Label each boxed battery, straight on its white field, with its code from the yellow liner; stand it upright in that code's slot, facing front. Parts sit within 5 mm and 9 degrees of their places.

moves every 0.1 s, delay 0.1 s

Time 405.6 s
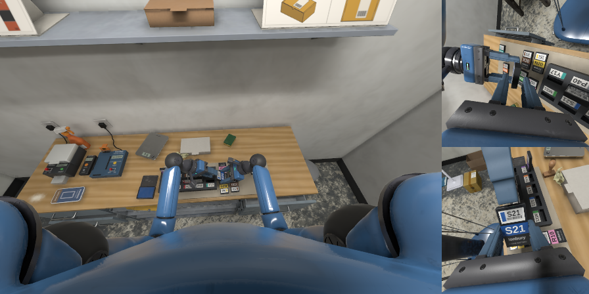C556 R502689328430571495493500600051e555649252 L493678328571571505430571495029e448649246

L518517500
L517516501
L512513501
L507508500
L504503500
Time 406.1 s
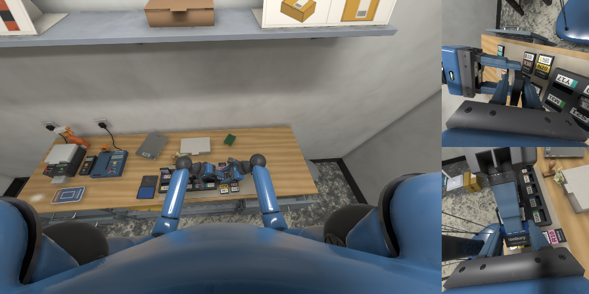C556 R502689328430571495493500600051e555649252 L502687328571571504429571495029e448649247

hold
hold
L500499500500500500496
hold
hold
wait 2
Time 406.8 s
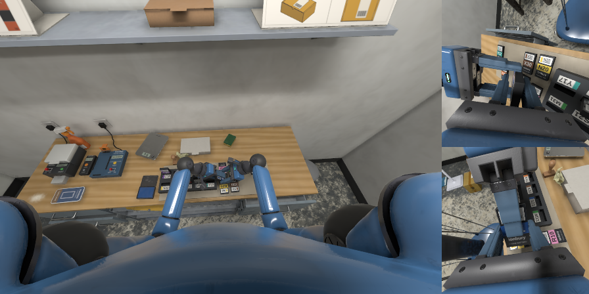C556 R502689328430571495493500600051e555649252 L503688328571571504429571495029e448649247

L500500499500500500496
hold
L500500500500500500496
hold
L500499500500500500496
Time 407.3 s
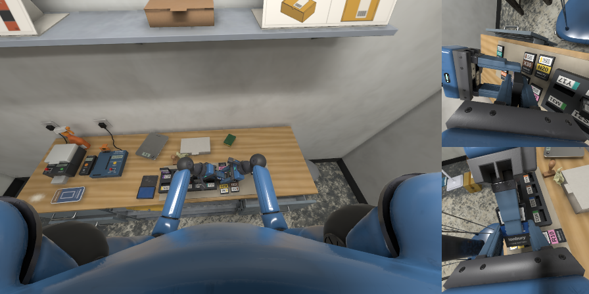C556 R502689328430571495493500600051e555649252 L503688328571571504429571495018e448649247

hold
hold
hold
hold
R500500500500500500510
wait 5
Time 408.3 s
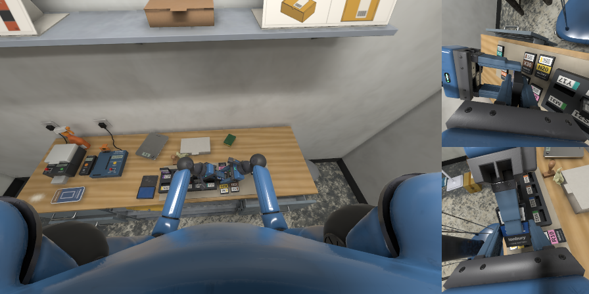C556 R502689328429571495493500600062e555649252 L503688328571571504429571495018e448649247

R502498500
R506494500
R514488501501499499500 L497498500
R524482504503498498497 L492493500501501501500
R530489509507492496500 L486492503505505504500
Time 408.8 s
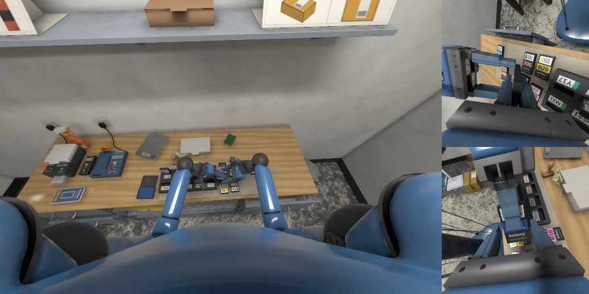C556 R504687329430571495493500600061e555649252 L503688328571571504429571495018e448649247

R530507515514484491500 L482496509511513509500
R529521520518479488500 L479500514515519514500
R528525522518477487500 L478502516516522516500
R528525521517475487500 L478503516516524515500
R528525520516474487500 L477502515515525515500
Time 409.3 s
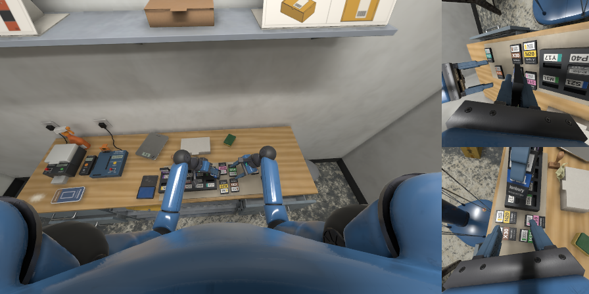C556 R520689336441581496467480592058e555649260 L493686333559580504421557524018e448649253

R528524520515474486500 L477501515513526516500
R528523520514474486500 L478501515511527516500
R528523520512473487500 L477501515510527516500
R528524521510472487500 L477501516509527515500
R528524521509471486500 L477501516507528515500
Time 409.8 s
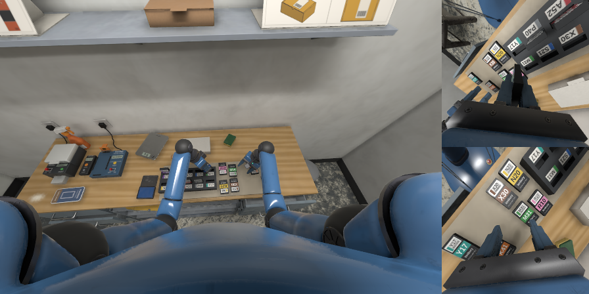C556 R537704349467594497419473552058e555647271 L479687342532595502437520575018e450647263

R528523521508471486500 L477501516505529515500
R528522520506472487500 L478505514503529515500
R526520519505473487500 L480511514502527516500
R522516515503478489500 L485519511501520514500
R514511510501485493500 L493528505500510510500
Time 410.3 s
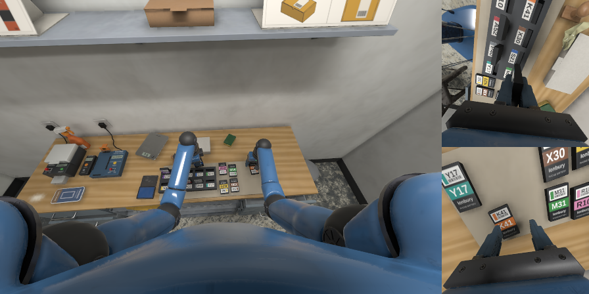C556 R552717360493600499400493498058e556644282 L467690350503600500483501599018e452645273

R508506506501491496500 L498533500500503507500
L500532499500501506500
L500526499500500504500
L501517499500500502500
L500509500500500501500
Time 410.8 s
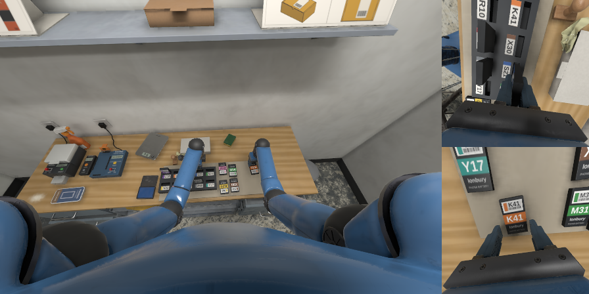C556 R557720364500600500402500482058e556643286 L465705351490599499492500600018e454644274

L500503500
hold
hold
R500502499 L500502500
R500505499 L500505500
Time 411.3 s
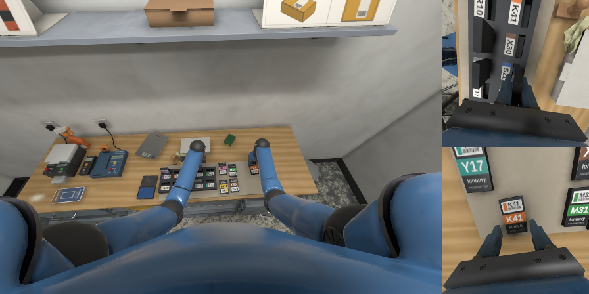C556 R557720363500600500401500483058e555643286 L465709351488599499492500600018e454644274

R500509500 L500505500
R500512501 L501505501
R500511500 L502503500
R500508499 L504501500
R500505499 L504500500501500499500
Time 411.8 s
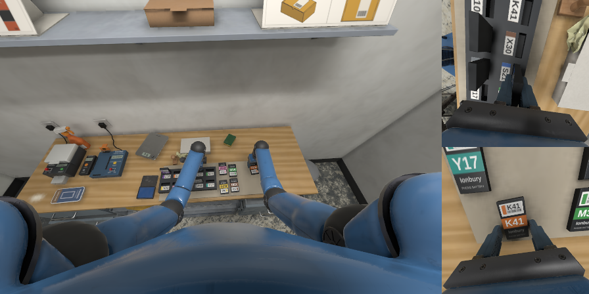C556 R557725363500600500401500483058e556642287 L466712352488599499492500600018e454644275

L502501500501500498500
R500500500 L499502500500500495500
L498503500500500493500
L498503499501500493500
L499502499501500495500
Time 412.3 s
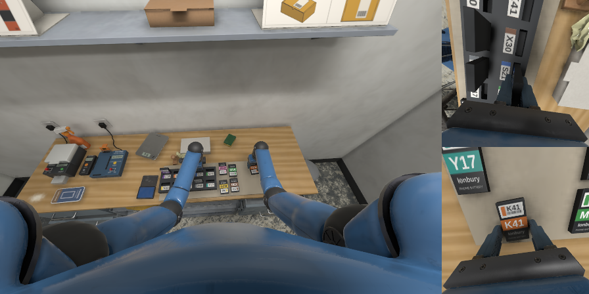C556 R557727363500600500401500483058e556642288 L466713352496600500492500600018e453644274

R500500500
L500499500
hold
hold
R500501500 L499502500500500499500
R500502500 L498504500
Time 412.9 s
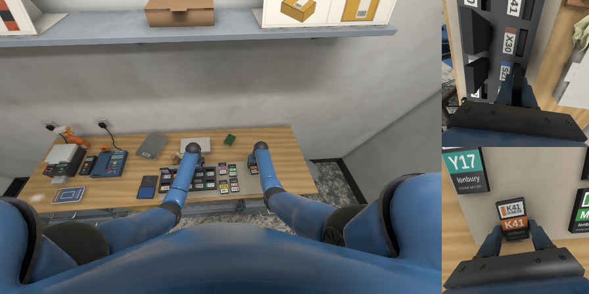C556 R556727363500600500401500483058e555642288 L466714352499600500492500600018e452645273

R500503500 L498506499
R500504500 L499508499
R500504499 L499507500
R500503499500500500496 L500504500500500500511
hold
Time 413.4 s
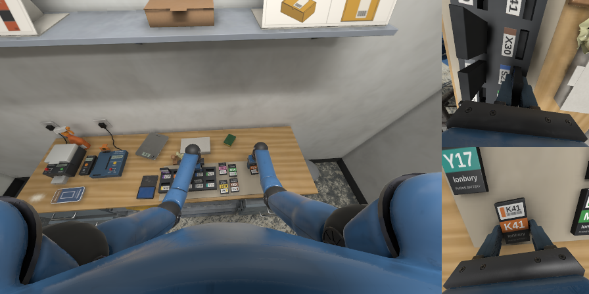C556 R556729363500600500401500483058e556642289 L465717352500600500492500600018e452645274

L500500500
hold
R500500500500500500496
hold
R500500500500500500496
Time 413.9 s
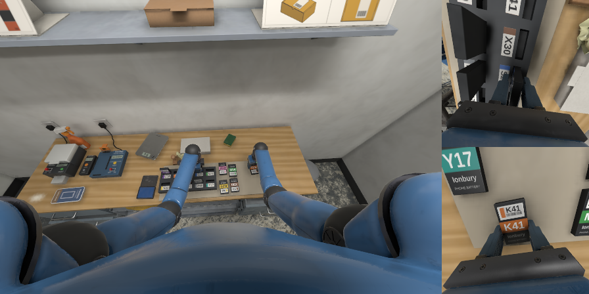C556 R556729363500600500401500483051e556642289 L465718352500600500492500600029e452645274

hold
R500499500 L500499500
R500494500 L500493499
R500488500 L500485499
R499478499500501500500 L500473500
R496470497500504501500 L501462500500499500500
R487469491499511505500 L504458496500493497500
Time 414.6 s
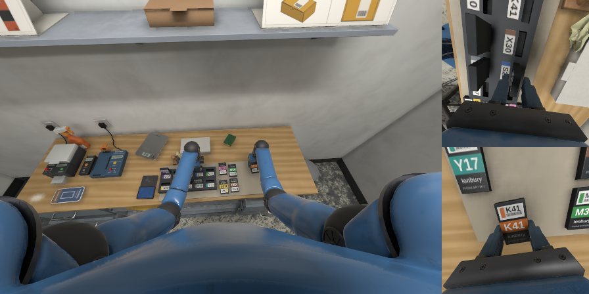C556 R556722363500600500401500484051e555643286 L465709352500600500492500600029e452645273

R478472485498519509500 L508460492499486493500
R471477481496526512500 L513470488498479489500
R467482479495530514500 L517481485497473486500
R466484478493530515500 L518487483495471485500
R465485477491530515500 L518488483494471485500
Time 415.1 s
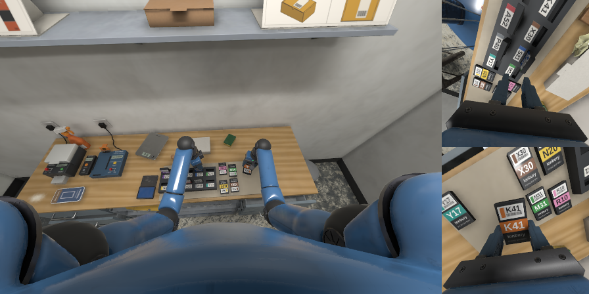C556 R544710355482598499404483523051e555646276 L470693347515599501462505593029e451646268

R465485478490530514500 L518487484493471484500
R466484478488529514500 L518487484491471484500
R466484478486528514500 L518487483489472484500
R466484478485527514500 L518487484487473484500
R466483478484527514500 L518486484486474484500
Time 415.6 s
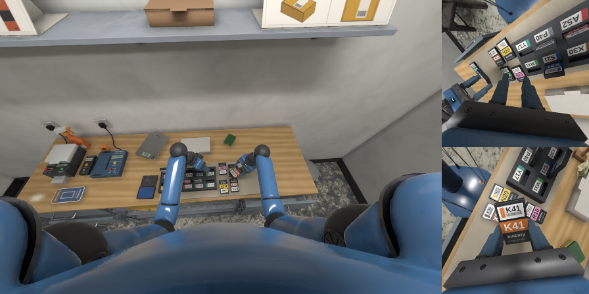C556 R523700342454588497443473577051e554648265 L482685337545589503423537552029e449648258

R467483478483526514500 L518486484485475484500
R468484479482524513500 L517487484484477484500
R471485481482521512500 L515488486484480485500
R478489486486515509500 L511490490487486489500
R487493492491510506500 L507494493492491493500
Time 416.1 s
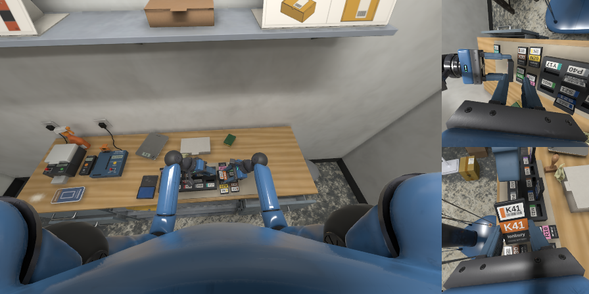C556 R506692330433574496488494599051e555649254 L491678329568574504426568503029e448649249

R494496496495504503500 L503498497496496497500
hold
R500500500500500501500 L500500500500500500500
hold
L500499500
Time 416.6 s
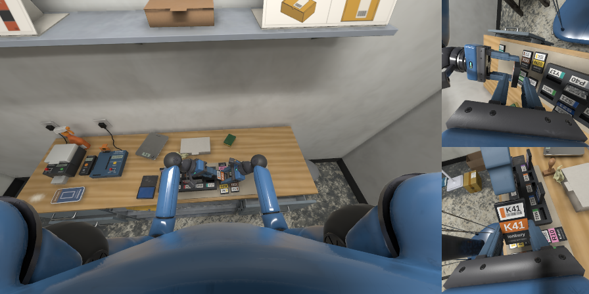C556 R504691328429570495494500600051e555649252 L492677328570571504429571495029e447649246

hold
hold
L503503500
L507507500
L512512500
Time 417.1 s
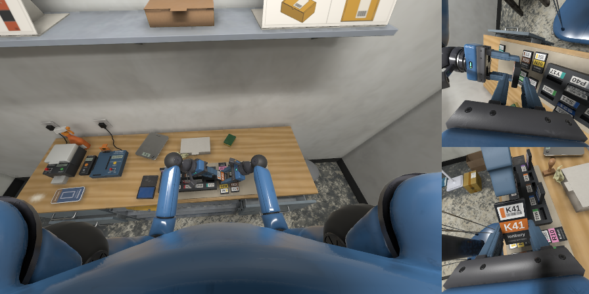C556 R504691328429570495494500600051e555649252 L493678328570571504429571496029e448649246

L516516500
L517517501
L517517501
L513513500
L508508500
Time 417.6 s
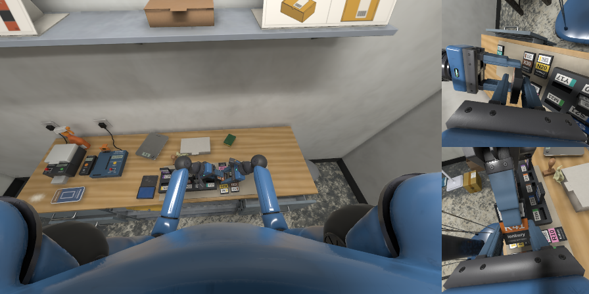C556 R504691329429570495494500600051e555649252 L501686328570571504429570496029e448649247

hold
hold
L500500500500500500496
hold
hold
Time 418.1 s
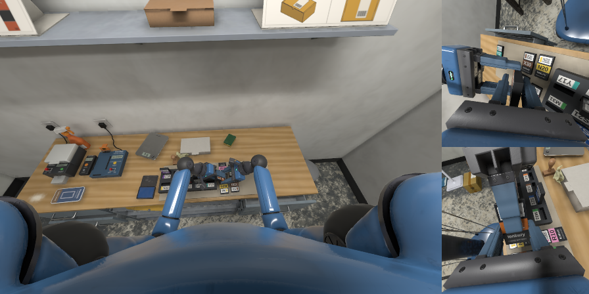C556 R504691329429570495494500600051e555649252 L503688328570571504429570496029e448649247

L500499500500500500496
hold
L500500500500500500496
hold
L500499500500500500496
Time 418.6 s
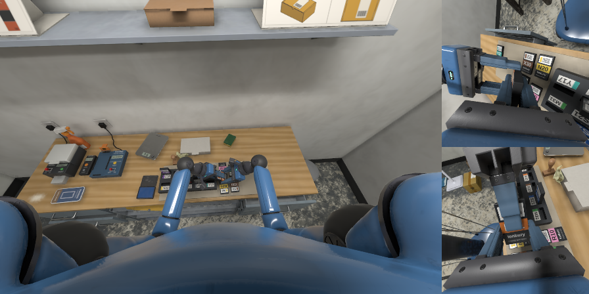C556 R504691329429570496494500600051e555649252 L503688328570571504429570495018e448649247

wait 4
R500500500500500499511
hold
R500500500500500500500
hold
hold
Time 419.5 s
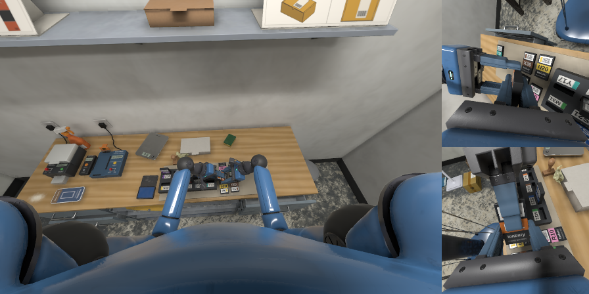C556 R504691329429571496494500600058e555649252 L503688328570571504429570495018e448649247

hold
R502497500
R507492500 L500500499
R515488501502498499496 L497498499
R523487502506494496500 L492493500501501501500
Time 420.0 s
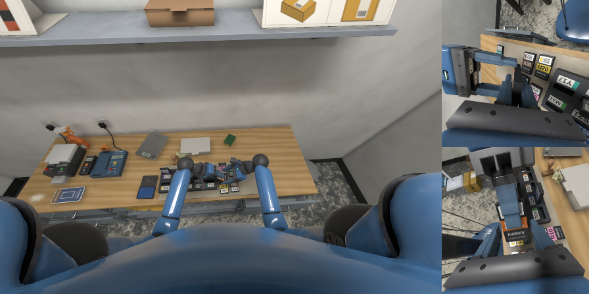C556 R505689329429571496494500600062e555649252 L503688328570571504429570495018e448649247

R522495502511488492500 L481492503505505504500
R515511502516481489500 L468496508511513509500
R508523503519476487500 L459500512515519513500
R506527504519474485500 L455502515516523516500
R507527503517473485500 L453502515516525517500
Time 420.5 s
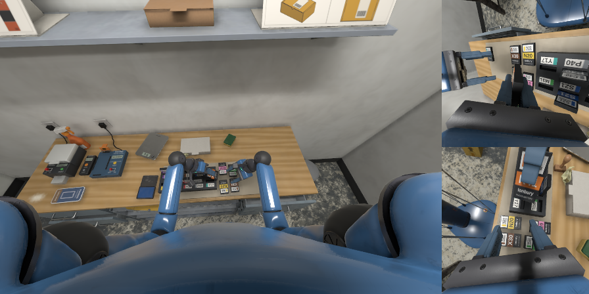C556 R515693330445583496460478589058e555649253 L487686332560580504422557523018e448649250

R507526503515472486500 L454502514515526516500
R508525502514471486500 L454502514513527516500
R508525502513471485500 L453502514512527517500
R508525503511470485500 L452501515510528516500
R507524503508470485500 L453501515509529516500
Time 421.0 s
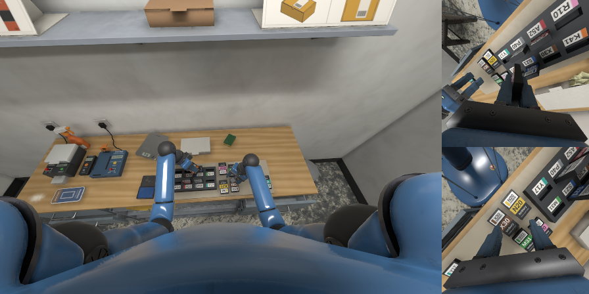C556 R518706332469595498418475551058e554649255 L464687339537593502431526568018e447648259

R507523503506470486500 L453501515507530516500
R507523503505470486500 L452501514505530516500
R506519502504475488500 L455504514503528516500
R504512501502483492500 L459510513502526516500
R503506501501491496500 L471519509501519513500
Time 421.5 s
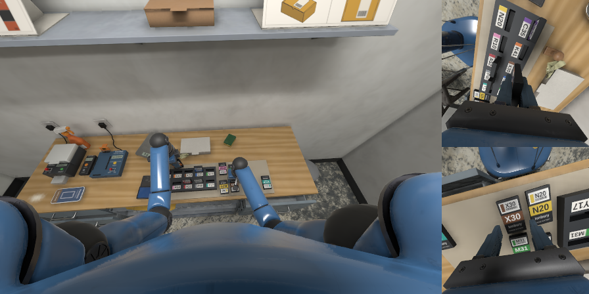C556 R522719333498600500400498494058e553649259 L436689347506600500479502598018e444646269

R501502500500497498500 L486529504500510510500
R500500499 L496534501500503508500
L500533500500501506500
L501527500500500505500
L501519500500500503500
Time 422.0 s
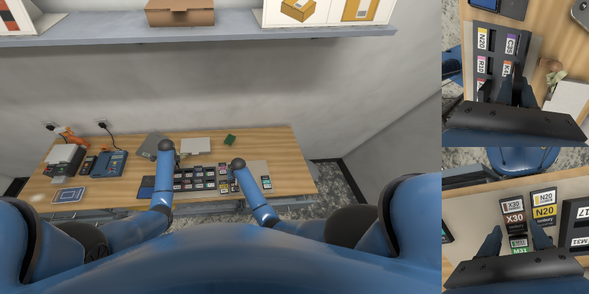C556 R523720334500600500401500489058e552649260 L430704349491600499492500600018e445646270

L501510500
L500503500500500501500
hold
hold
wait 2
R500502500 L500502500
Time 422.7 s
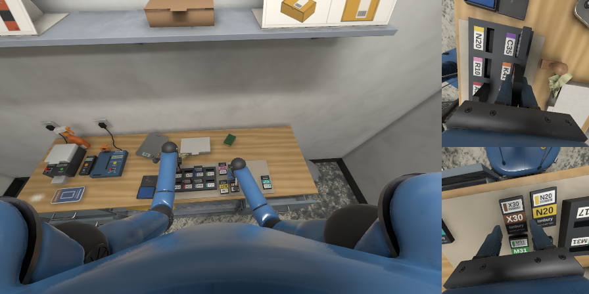C556 R523720334500600500401500489058e552649260 L430709349488599499492500600018e445646270

R500505500 L500505501
R500510500 L501506501
R500513500 L501505500
R500511500 L502503500
R500507499 L503501500
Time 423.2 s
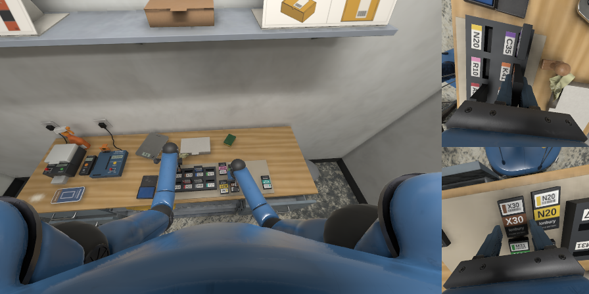C556 R523724334500600500401500489058e552649261 L431712349488599499492500600018e445646271

R500504499 L503501500501500499500
R500503500 L502501500501500497500
R500501500 L500502499500500494500
L498503500500500493500
L498503500500500493500
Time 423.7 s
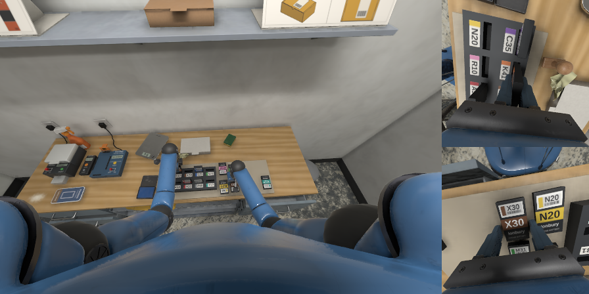C556 R523727334500600500401500489058e551649262 L432713349492600500492500600018e445646271

L499501500501500495500
L500500500
hold
hold
R500501500 L499501500
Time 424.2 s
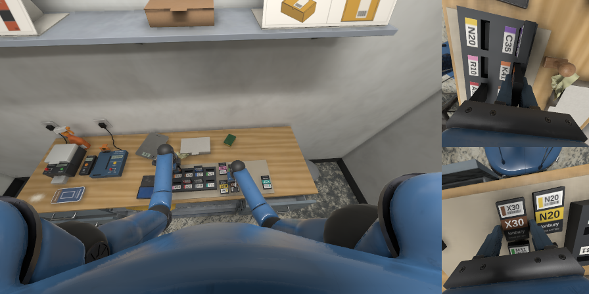C556 R523727333500600500401500489058e552649261 L431714349499600500492500600018e444646271

R500503500 L498504500
R500504500 L498507500
R500504500 L499508500
R500503500 L500506500
R500502500500500500496 L500504500500500500511
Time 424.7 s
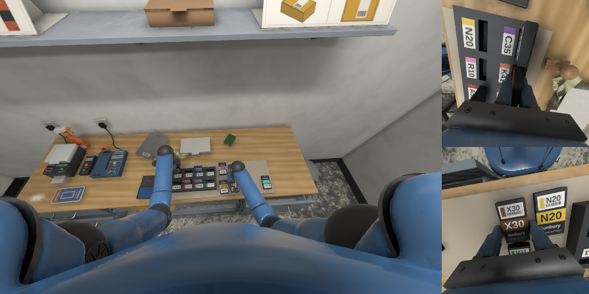C556 R523728333500600500401500489058e551649262 L430716349500600500492500600018e443645271

R500501500
hold
R500500500 L500500499
L500500499
R500500500500500500496
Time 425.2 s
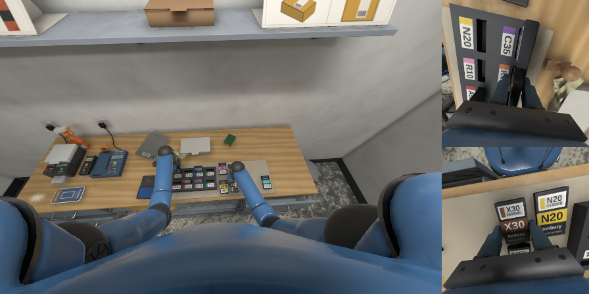C556 R523729333500600500401500489056e551649262 L430718349500600500492500600029e443645271

hold
R500500500500500500496
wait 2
R500499500 L500499500
R500495500 L500493500
R500489500 L500485500
R500480499500501501500 L500473499
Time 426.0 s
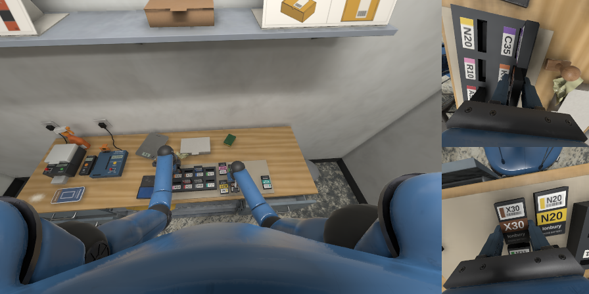C556 R523729333500600500401500489051e551649262 L430717349500600500492500600029e443646271

R499472499500504502500 L501462499500499499500
R495469498499512506500 L508458497500494497500
R490470497498521510500 L517460494499488494500
R488475497496527513500 L528471490498480490500
R488480497494529514500 L538482486497473486500
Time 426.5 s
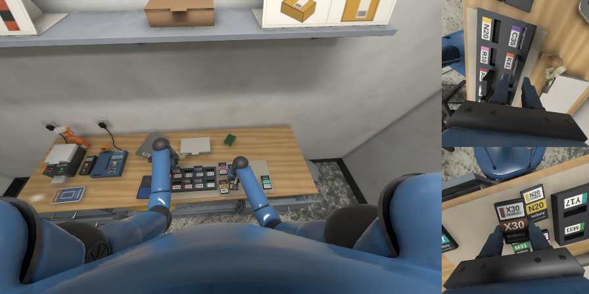C556 R520714333491600500401491508051e553649258 L434697348504600501483500599029e444646269

R488483497493528514500 L542488484496470484500
R488484497492528513500 L543488485494470484500
R488484497490528513500 L543487485492471484500
R488484497489527514500 L543487484490471483500
R488485497487526514500 L543487485489471483500
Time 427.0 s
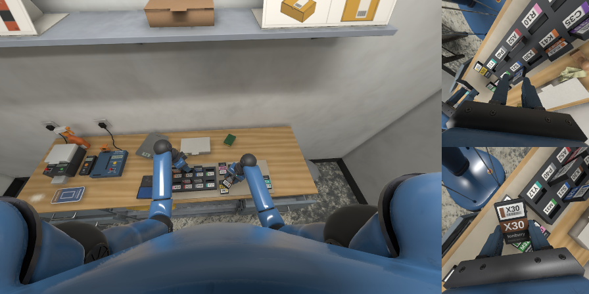C556 R514705331468595498421474555051e554649255 L454689341528596502441516579029e446648261

R488484497486526513500 L542487485487472483500
R488484497484525513500 L542487485486473483500
R489484497483524513500 L542486485485474483500
R489484497483522513500 L540486485483476483500
R490485497484520512500 L537488487483479484500
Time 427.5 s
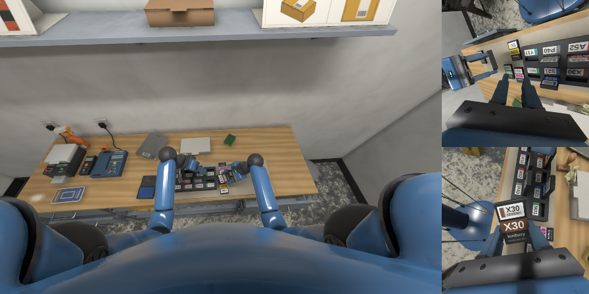C556 R508697330443582496465480592051e555649253 L477682333555584504420551533029e447649252

R493489498487514508500 L528491491487485488500
R496493499492508505500 L517494494492490493500
R498497500496504503500 L508497497496495496500
hold
L500500500
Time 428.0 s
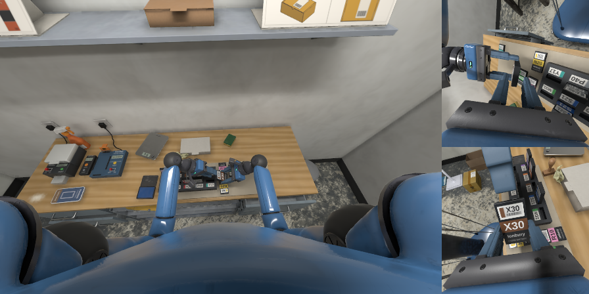C556 R504691329429571496494500600051e555649252 L492677328570571505429570496029e447649246

hold
L501500500
L503503500
L506506500
L512511500
L517516500
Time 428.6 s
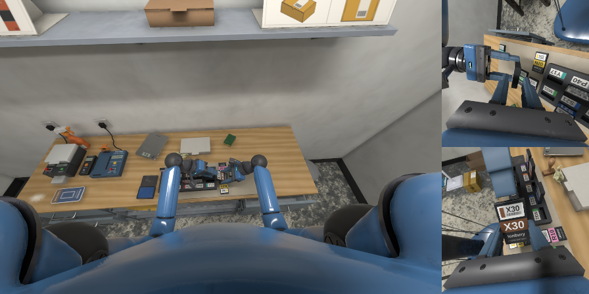C556 R504691329429571495494500600051e555649252 L493678328571571505430571496029e448649246

L518518501
L517517501500500501500
L513513501
L508508500
L503503500
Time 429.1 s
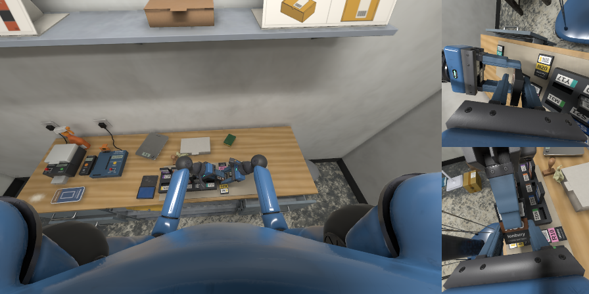C556 R504691329429571495494500600051e555649252 L502687328570571504429570496029e448649247

hold
hold
L500499500500500500496
hold
hold
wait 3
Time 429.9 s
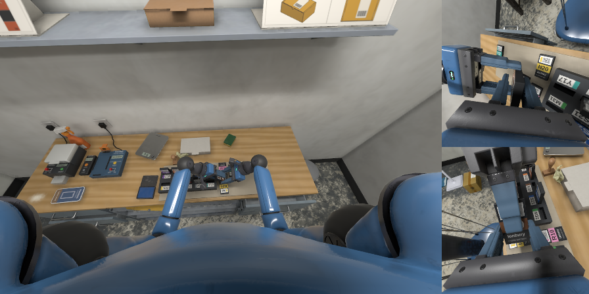C556 R504691329429571495494500600051e555649252 L503688328570571504429570496029e448649247

hold
L500500500500500500496
hold
L500500500500500500496
hold
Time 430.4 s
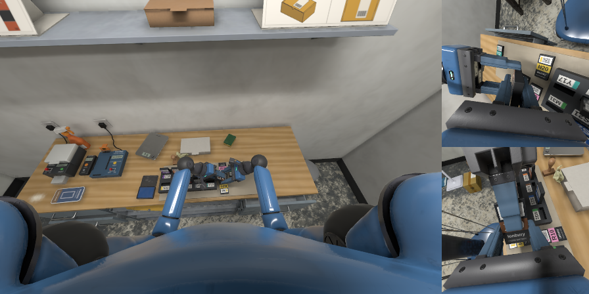C556 R504691329429571495494500600051e555649252 L503688329570571504429570496021e448649247

L501499500500501500496
hold
hold
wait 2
R499500500500499499511
hold
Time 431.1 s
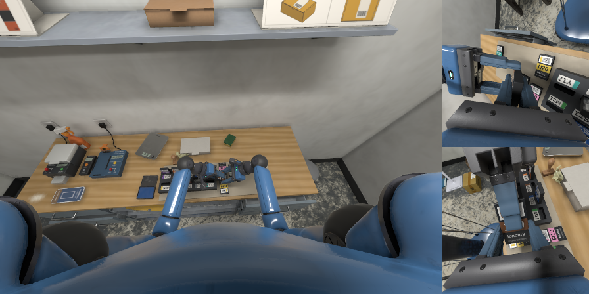C556 R504691329429570496494500600051e555649252 L503688329570571504429570496018e448649248

L501500499500500500500
hold
R500500499500500500500 L500499500
hold
R502497500
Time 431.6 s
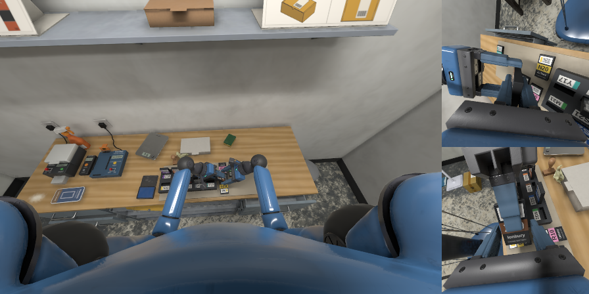C556 R504691328429571495494500600062e555649252 L503688329570571504429570496018e448649247

R506493500
R512489501502499499497 L497498500
R520484501504497498500 L492493500501501500500
R518490501508491495500 L484492503505506504500
R507507501514484491500 L475496508511513509500
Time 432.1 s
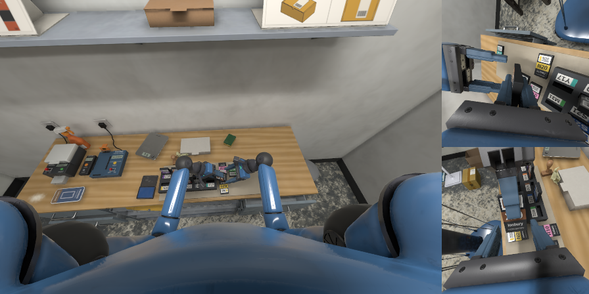C556 R510685329431573496490495599061e555649251 L500686329570572504428570498018e448649247

R499519501517479488500 L469500513515519513500
R496523501517477487500 L466502515516522515500
R496524502516476487500 L465503516516524516500
R496524501515475487500 L465503515515525516500
R496523500514475487500 L466502515513526516500
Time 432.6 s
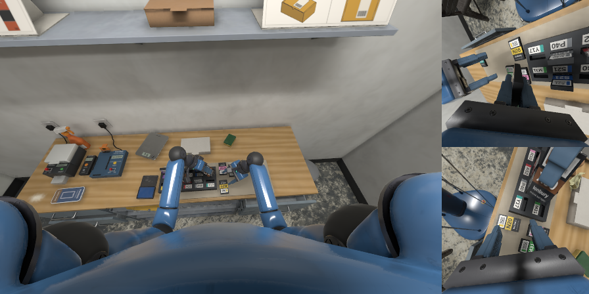C556 R510696330451587496447474581059e555649253 L483686336550586503422544545018e448649254

R497522500513475487500 L466501515512527516500
R497522501512474487500 L465501515510528516500
R496522501510473487500 L465501515508528516500
R496522501508473487500 L465501515507528516500
R496522501507472487500 L465501515506529515500
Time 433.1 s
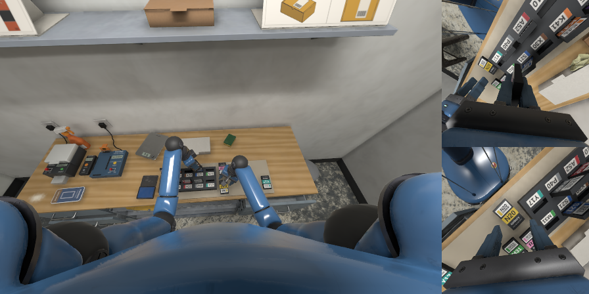C556 R508708330473596498413477543059e553649257 L465687343526597501445514583018e448647265

R497521501505473487500 L467504514504528515500
R497519500503475488500 L470511513502526515500
R497515500502479490500 L478520510500520514500
R499510500501486493500 L490529505500510510500
R500506500501492497500 L498533501500503507500
